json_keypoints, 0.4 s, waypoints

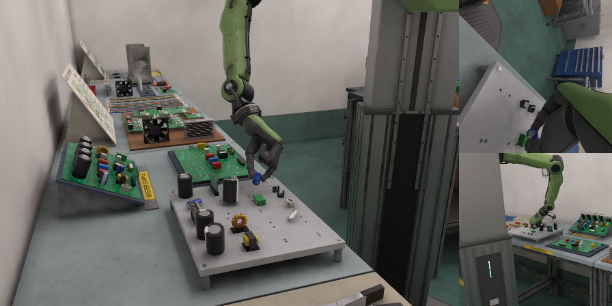R 225 -439 48, 65 -25 -72, 13 97 -21, 4, tips 15 33 124, 16 60 125, 7 45 63, -10 43 56. Base. Camera 1121 -441 414, -94 -7 -33, -7 100 -2
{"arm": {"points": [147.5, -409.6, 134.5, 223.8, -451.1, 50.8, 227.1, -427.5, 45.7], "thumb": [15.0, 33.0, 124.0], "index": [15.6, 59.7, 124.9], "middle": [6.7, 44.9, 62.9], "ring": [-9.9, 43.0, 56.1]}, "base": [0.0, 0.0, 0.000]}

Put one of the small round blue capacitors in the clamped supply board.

{"arm": {"points": [157.7, -396.5, 132.2, 239.1, -443.1, 56.6, 240.1, -424.7, 48.9], "thumb": [16.7, 51.8, 117.7], "index": [18.3, 42.0, 118.0], "middle": [6.7, 45.0, 63.0], "ring": [-9.9, 42.2, 55.7]}}
